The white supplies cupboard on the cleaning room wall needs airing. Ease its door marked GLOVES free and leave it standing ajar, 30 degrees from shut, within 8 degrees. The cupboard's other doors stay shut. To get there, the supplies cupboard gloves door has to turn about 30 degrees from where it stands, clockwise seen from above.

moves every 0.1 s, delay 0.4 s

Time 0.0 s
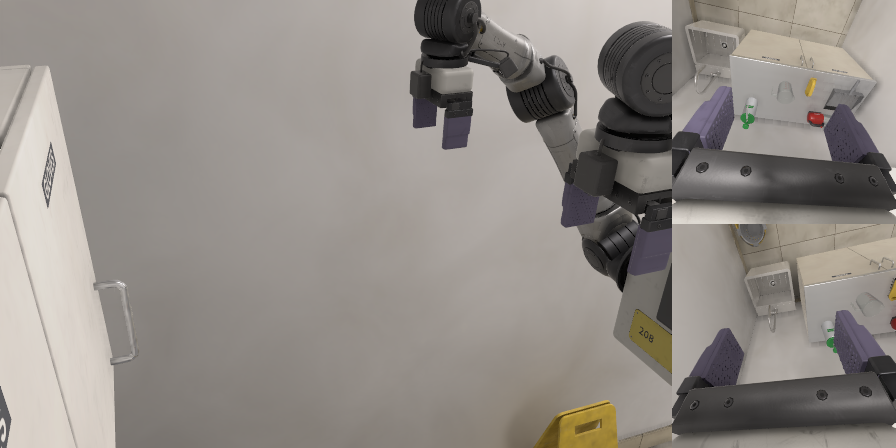C527 R542579488500600500532500405094e595573535 L573576395500600500532500405094e643571396

hold
B505500500
B517500500
B532500500
B545500500
B553500500
B555500500
B551500500
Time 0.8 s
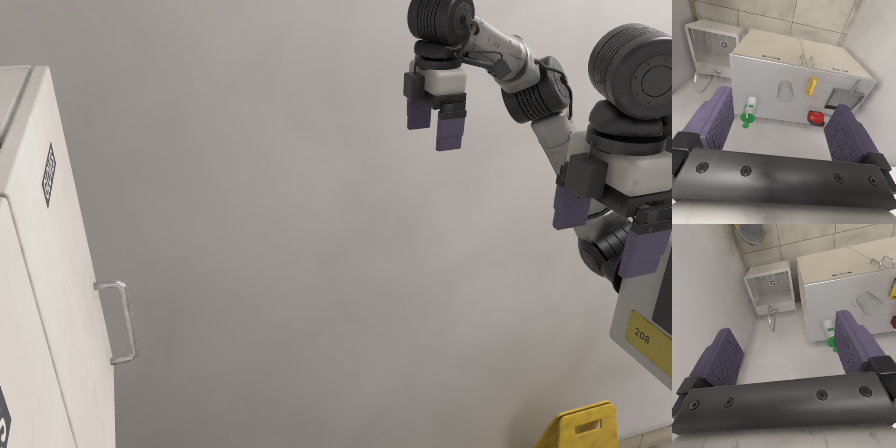C527 R537579487500600500532500405094e592573535 L568576394500600500532500405094e641571395

B542500501
B528500501
B511500500
hold
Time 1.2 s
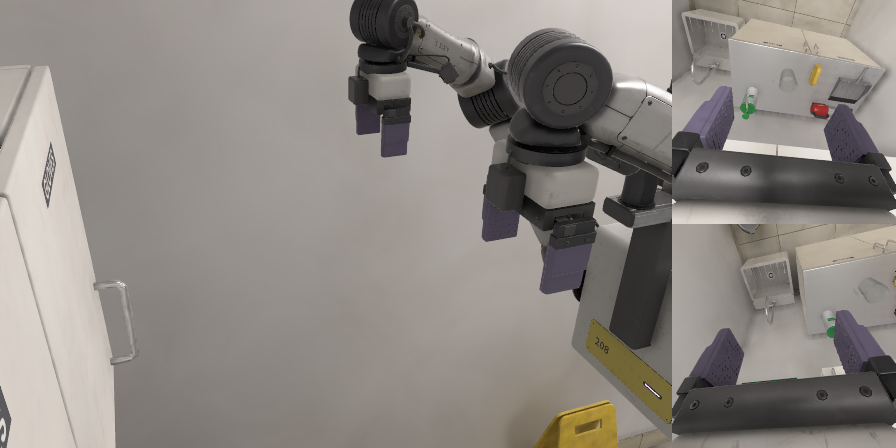C527 R515579479500600500532500405094e571573528 L546576386500600500532500405094e620571388

hold
hold
hold
hold
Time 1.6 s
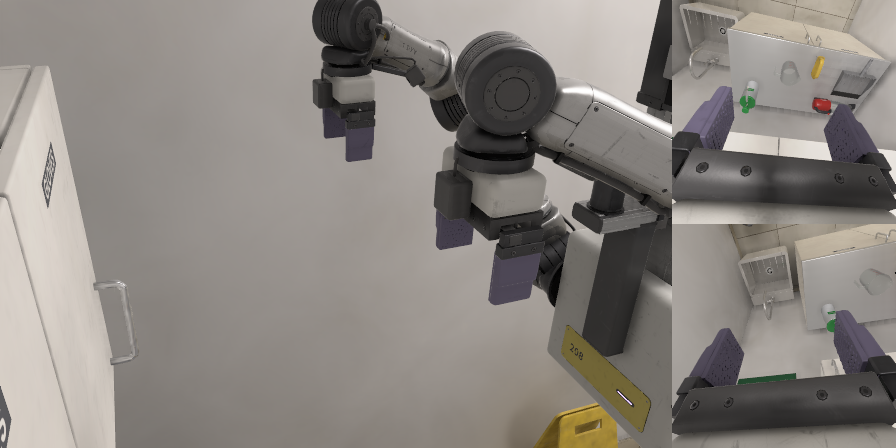C527 R505579476500600500532500405094e558573523 L537576383500600500532500405094e607571384

R497503497499500503460
R492506493498500506460e497502505
R486509489497500510460e492506508
R481514484496500513500e488509511
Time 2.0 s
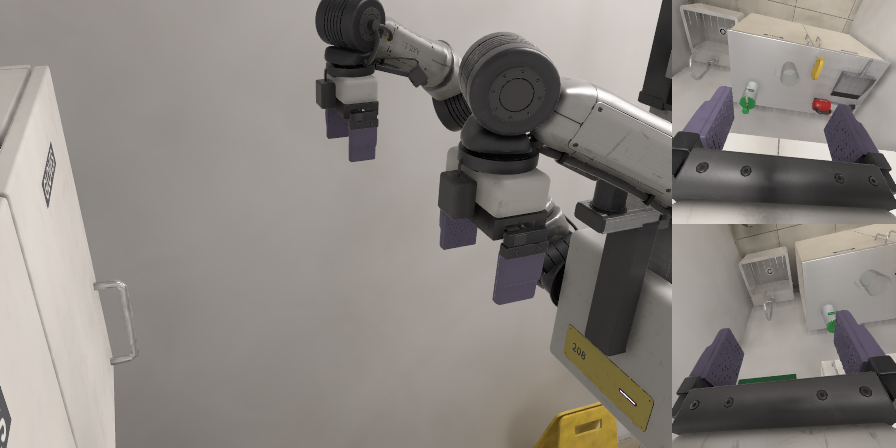C527 R506579476500600500532500405094e559573523 L538576383500600500532500405094e608571384

R477518480494500516461e486511512
R475519478494500518500e489509511
R474520477494500518500e490508508
R474520475494500518500e487510506
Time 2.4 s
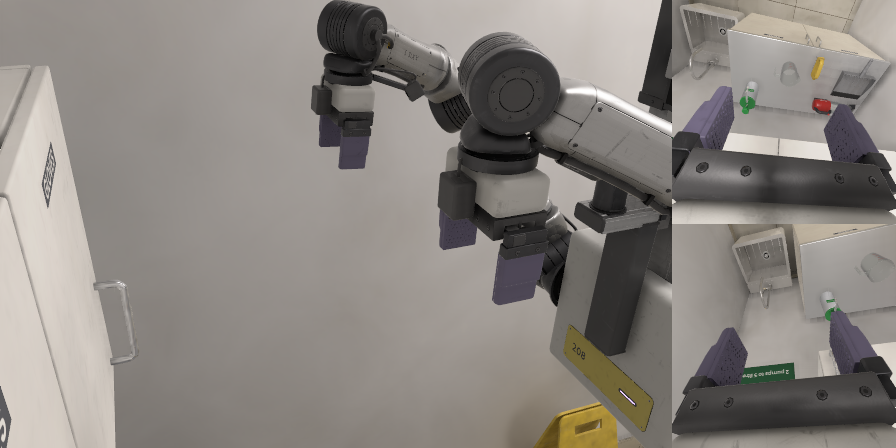C527 R502582472489599496532500405081e558574525 L537576383500600500532500405094e608571384

R473522475494500518500
R473521475493499518500
R473521475493500518500
R473521475494500518500
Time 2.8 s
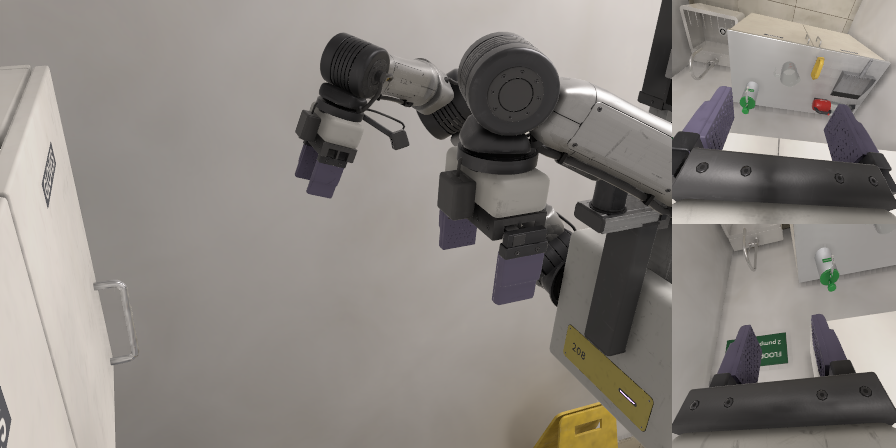C527 R491591462463592488532500405048e552578529 L537576383500600500532500405094e608571384

R473521475494500518500
R473520476494500518500
R473520476494500518500
R474519477494500519500e489510486
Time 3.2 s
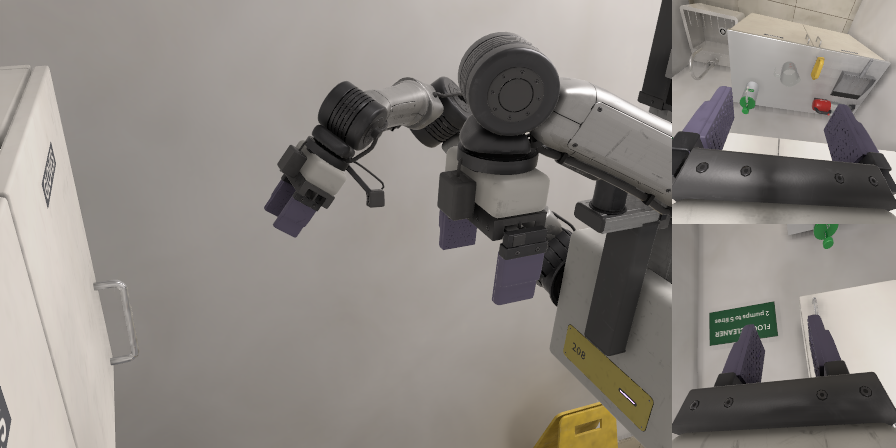C527 R479600451440578480532500405047e547582530 L537576383500600500532500405094e608571384

R475518479494500519500e485514487
R476515480494500518500e481519487
R477513481494500518500e482519486
R478512482494500518500e484518485
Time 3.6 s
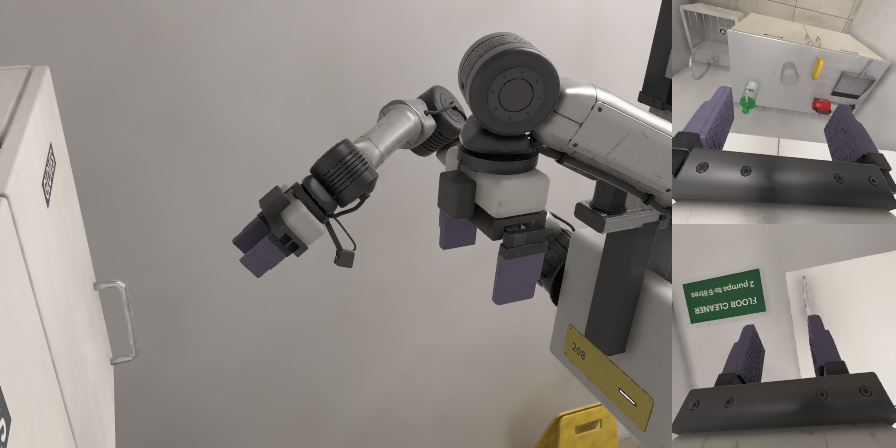C527 R467608440422556473532500405047e544585525 L537576383500600500532500405094e608571384

R480509484494500518500
R481507486494500518500
R484504490495500516500
R488502493496500513500
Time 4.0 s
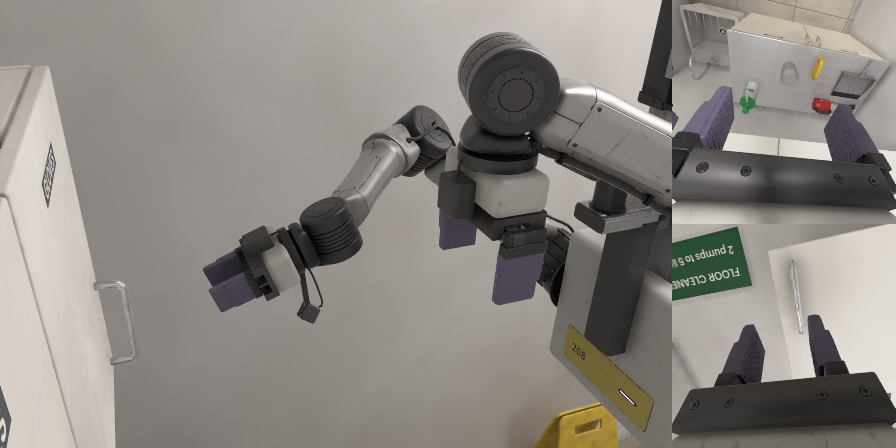C527 R457615432410531469532500405047e537592519 L537576383500600500532500405094e608571384

R490501495497500508500
R491500496
R494500498500500501500
hold
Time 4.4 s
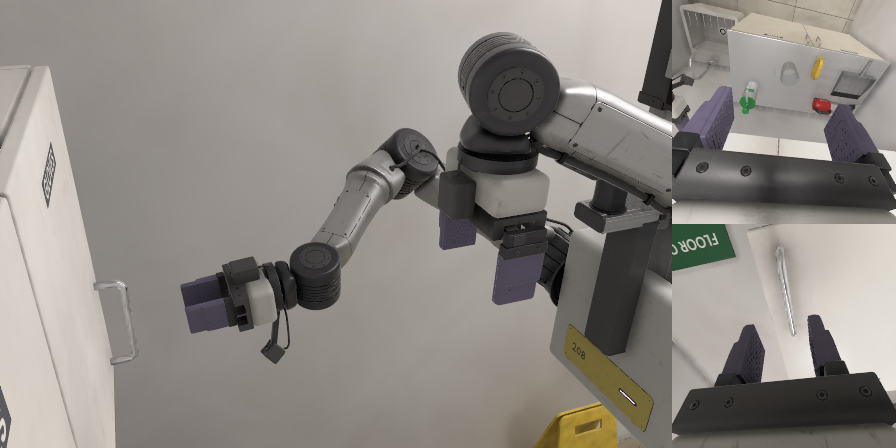C527 R450618426405505468532500405047e530601513 L537576383500600500532500405094e608570384

hold
hold
R492499497
R484499493
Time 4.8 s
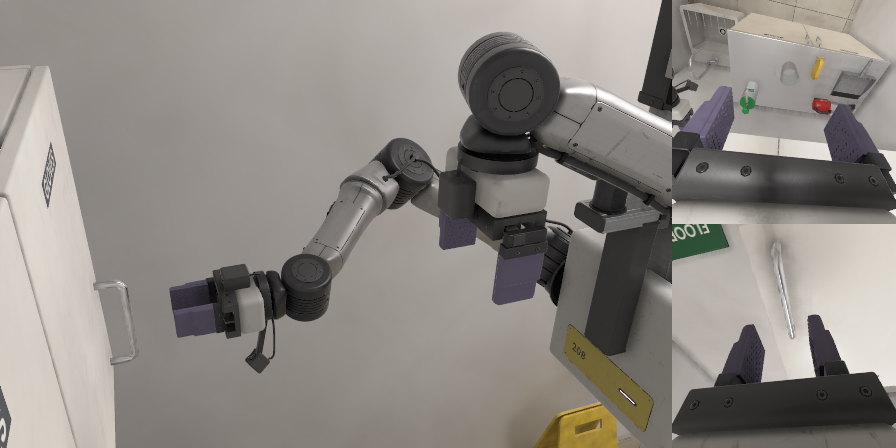C527 R446618425405500468532500405047e528604511 L537576383500600500532500405094e608570384

R476499490
R472499490500500500482
R472500490
R475500491
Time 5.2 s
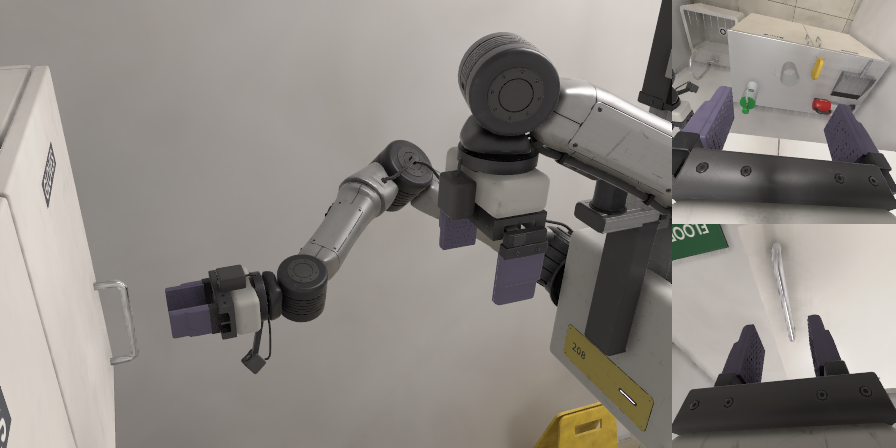C527 R444618424405500468532500405047e528605510 L537576383500600500532500405094e608570384

R482500494
R489500497
R495500498
hold
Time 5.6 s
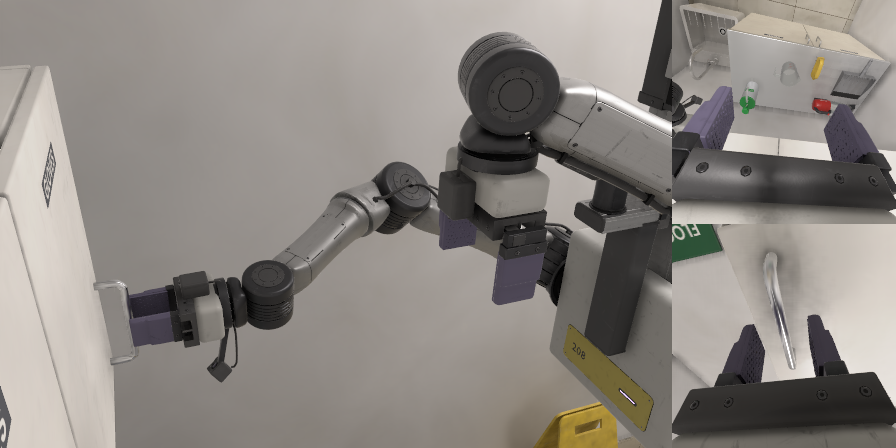C527 R432617419405500468532500405042e526611500 L537576383500600500532500405094e608570384

hold
R500499500500500500471
hold
hold
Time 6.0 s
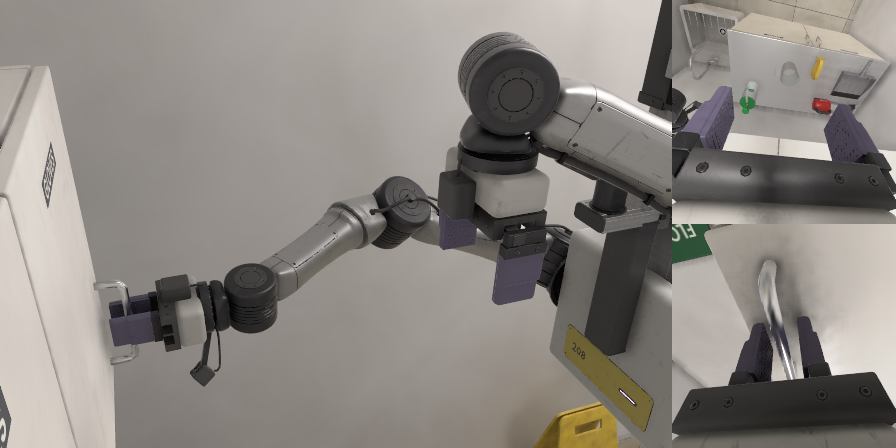C527 R428618418405500468532500405029e526616494 L537576383500600500532500405094e608570384

hold
hold
hold
hold
hold
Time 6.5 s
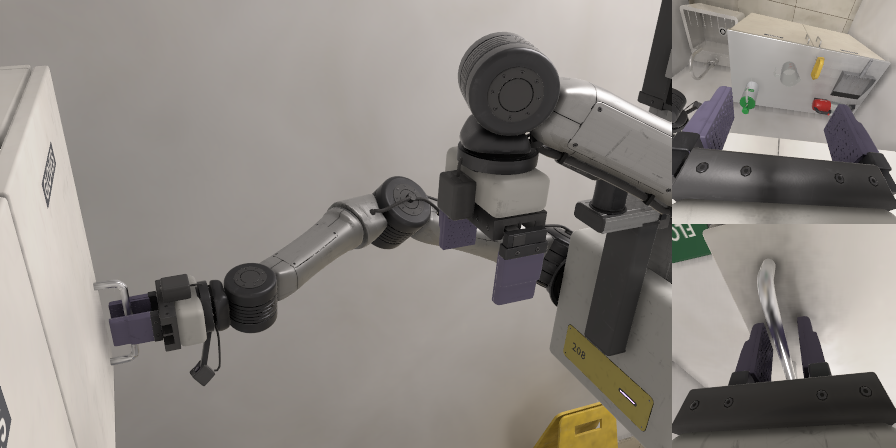C527 R428617418405500468532500405028e526616494 L537576383500600500532500405094e608570384

hold
hold
R503500501500501500500
R507500502500503500500
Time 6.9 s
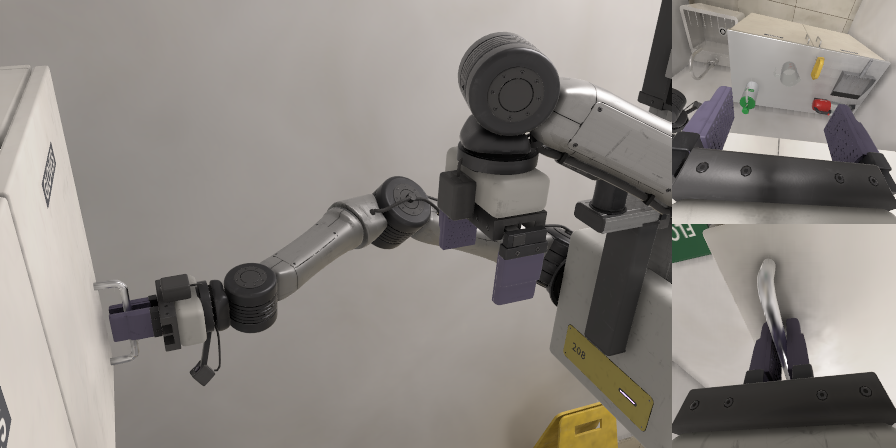C527 R428617418405500468532500405010e526616494 L537576383500600500532500405094e608570384

R512500503500504500500
R516500504500506500500
R519500504500507500500
R523500504500508500500
R528501504500510500500e510483500
R531501503500511500500
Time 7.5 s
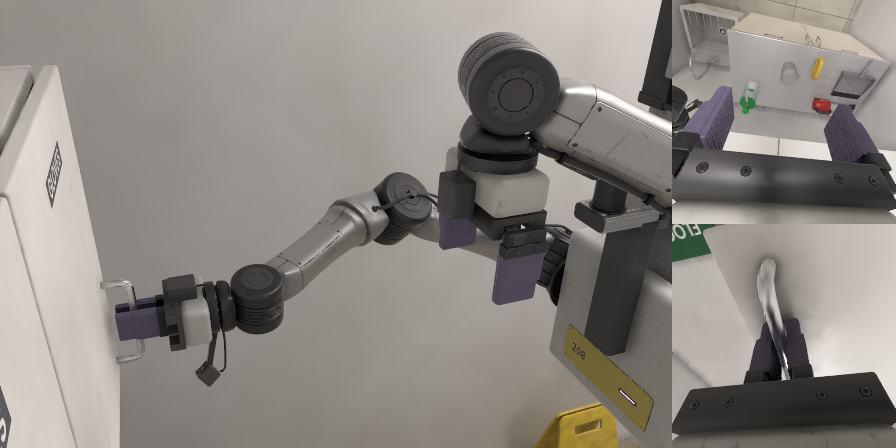C527 R431617418404500472528500404010e526614495 L537576383500600500532500405094e608570384

R534501502500512500500
R536501500500513500500
R537501499500513499500
R537501497500513499500
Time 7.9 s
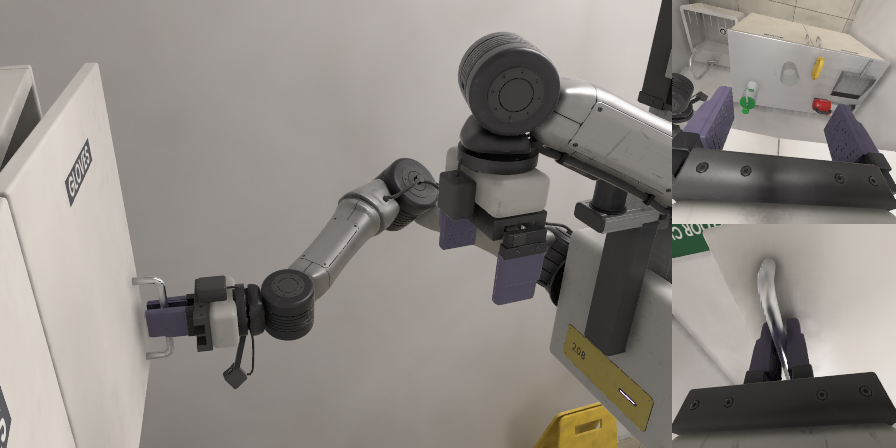C527 R441617420401500484516500401010e529607497 L537576383500600500532500405094e608571384

R532501496500512500500
R525501496500510500500
R517501497500507500500
R511501498500504500500
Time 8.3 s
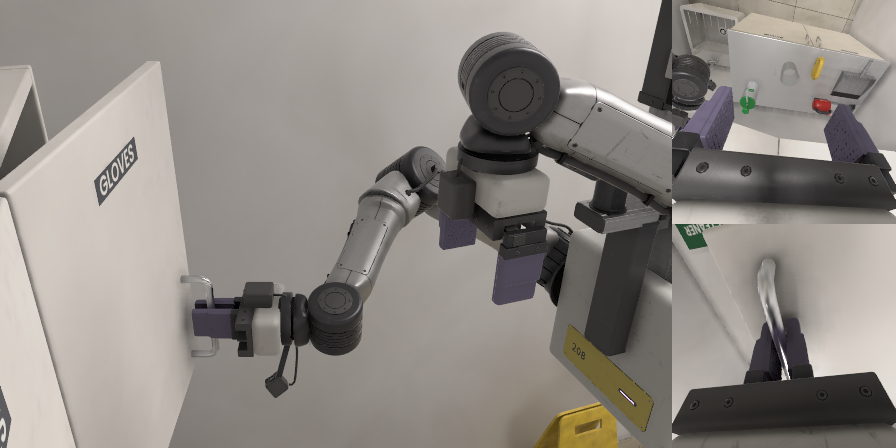C527 R457617421400500503497500400010e534601493 L537576383500600500532500405094e608571384

hold
hold
hold
R501501500500500500521
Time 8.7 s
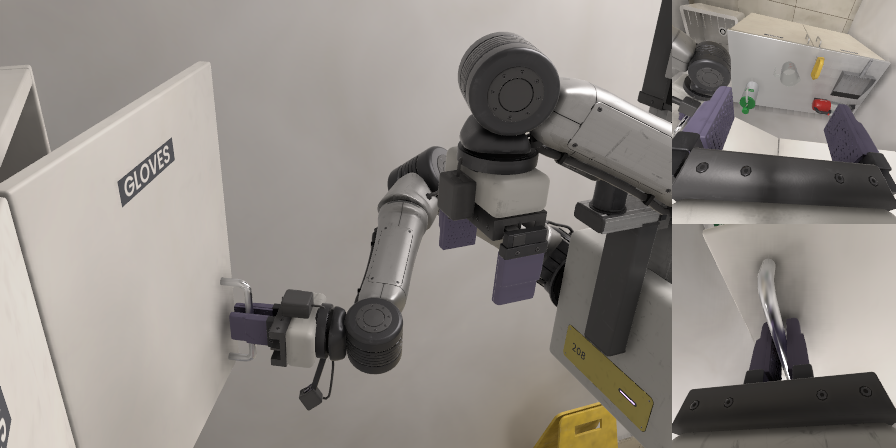C527 R468617419402500518482500402010e539599487 L537576383500600500532500405094e608571384

hold
hold
hold
hold
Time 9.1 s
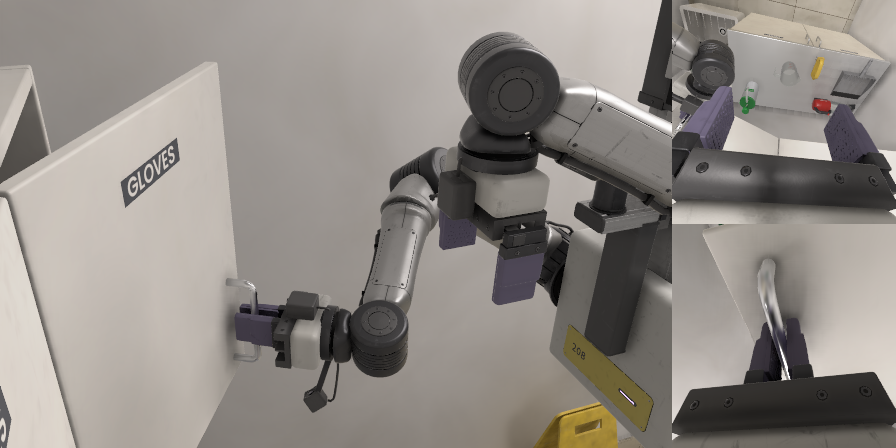C527 R469617419402500519481500402010e539599486 L537576383500600500532500405094e608571384

hold
R503499500500500500537
R510499498
R520500496500500500540
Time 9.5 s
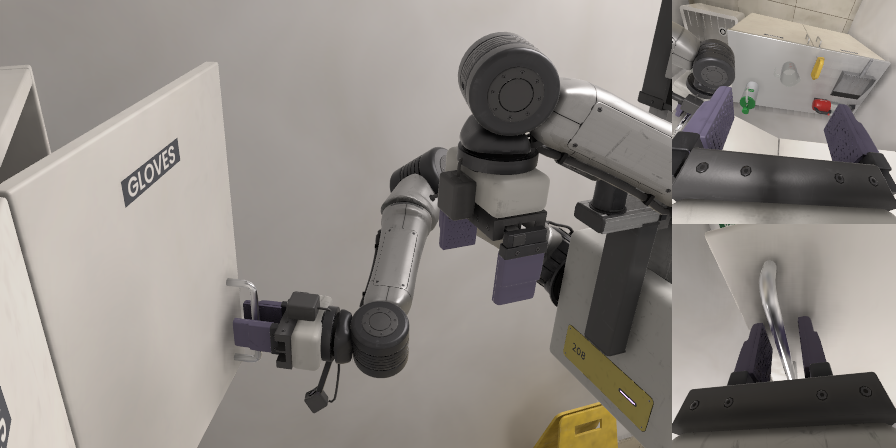C527 R470618419402500520480500402031e539599486 L537576383500600500532500405094e608571384

R530500494500500500540
R536500492500500500537
R537500492
R536500493
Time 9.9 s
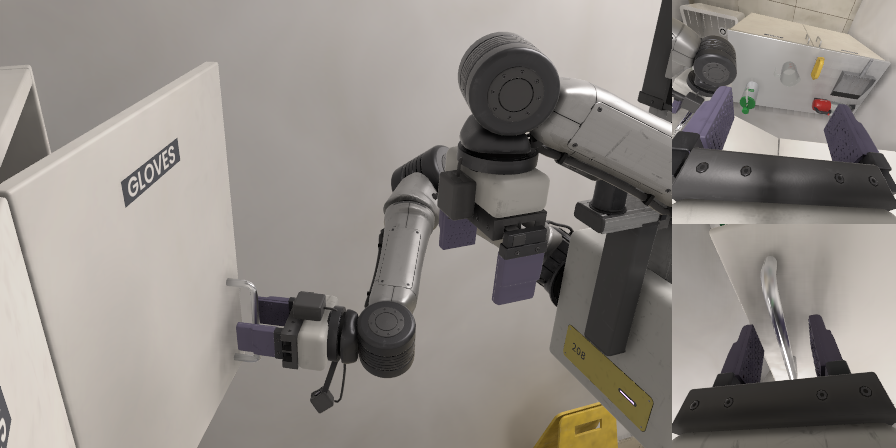C527 R473617418402500519481500402053e540598486 L537576383500600500532500405094e608571384

R533500493
R526500495
R517500496
R510500498
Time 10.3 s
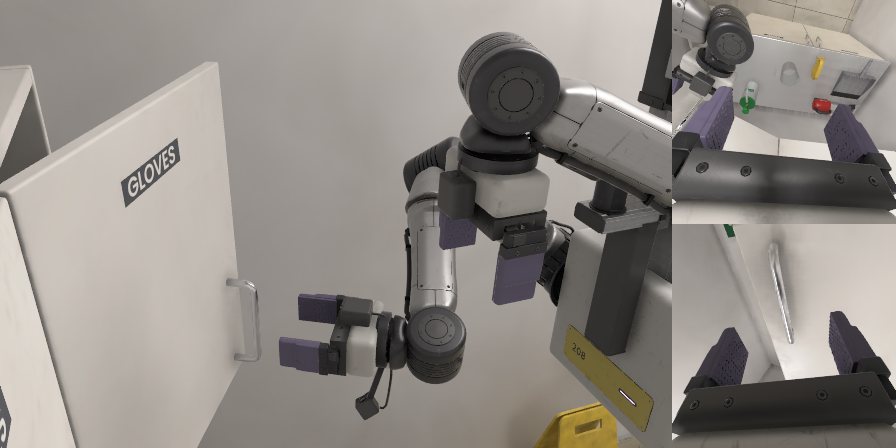C527 R488617415402500519481500402089e544594484 L537576383500600500532500405094e608571384

hold
hold
hold
hold
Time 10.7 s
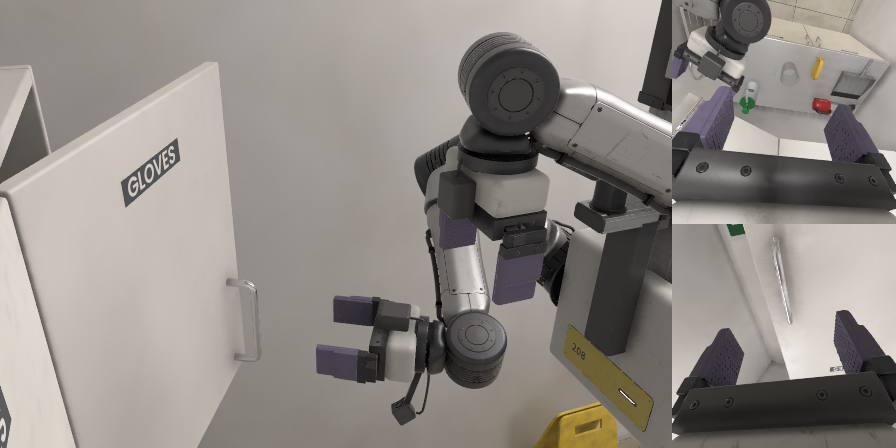C527 R498617413402500519481500402094e548591482 L537576383500600500532500405094e608571384

hold
hold
hold
hold
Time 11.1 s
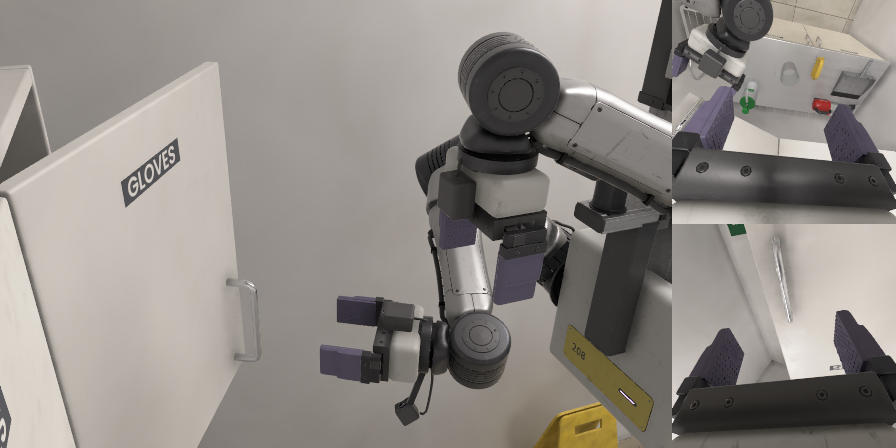C527 R499617413402500519481500402094e548591482 L537576383500600500532500405094e608571384

hold
hold
hold
hold
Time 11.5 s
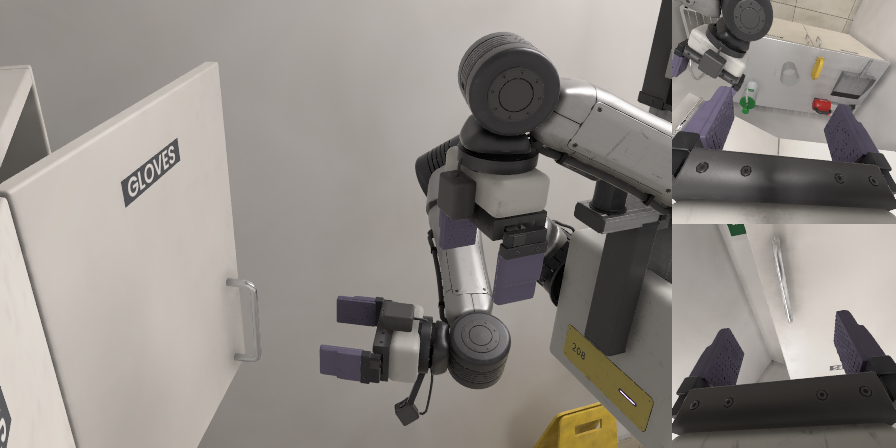C527 R499617413402500519481500402094e548591482 L537576383500600500532500405094e608571384

done
